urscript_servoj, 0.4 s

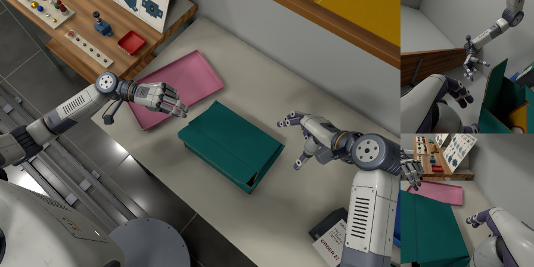R joints 58 60 -50 87 110 -73 -20, 548 -283 1054, -26 30 -92, 70 71 4, 96, tips 15 -11 123, 24 104 125, 6 105 125, -10 40 66, -21 39 60. L joints 14 28 -24 100 115 -50 -86, 498 34 973, 29 -76 -57, -4 59 -81, 34, tips 15 -22 124, 24 -72 125, 6 -71 125, -10 -40 66, -21 -39 59. Torso joints 752. Base. Camera 224 -277 1760, 29 26 -92, 56 -83 -6
servoj([1.0176, 1.0518, -0.8645, 1.5138, 1.9138, -1.2823, -0.3521]) # right
rq_move(0) # right
set_thumb([0.015, -0.011, 0.123]) # right
set_index([0.024, 0.104, 0.125]) # right
set_middle([0.006, 0.105, 0.125]) # right
set_ring([-0.010, 0.040, 0.066]) # right
set_little([-0.021, 0.039, 0.060]) # right
servoj([0.2448, 0.4902, -0.4156, 1.7417, 1.9987, -0.8650, -1.4983]) # left
rq_move(163) # left
set_thumb([0.015, -0.022, 0.124]) # left
set_index([0.024, -0.072, 0.125]) # left
set_middle([0.006, -0.071, 0.125]) # left
set_ring([-0.010, -0.040, 0.066]) # left
set_little([-0.021, -0.039, 0.059]) # left
set_torso([0.752])
set_base([0.000, 0.000, 0.0000])

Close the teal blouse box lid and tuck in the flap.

servoj([1.1698, 0.9568, -0.9525, 1.4205, 1.8896, -1.3986, -0.0052]) # right
set_thumb([0.016, -0.010, 0.124]) # right
set_middle([0.006, 0.105, 0.126]) # right
set_ring([-0.010, 0.041, 0.065]) # right
set_little([-0.021, 0.039, 0.059]) # right
servoj([0.0875, 0.3181, -0.2643, 1.6778, 2.2324, -1.0355, -1.8443]) # left
set_thumb([0.015, -0.022, 0.125]) # left
set_base([0.000, 0.000, 0.0002])
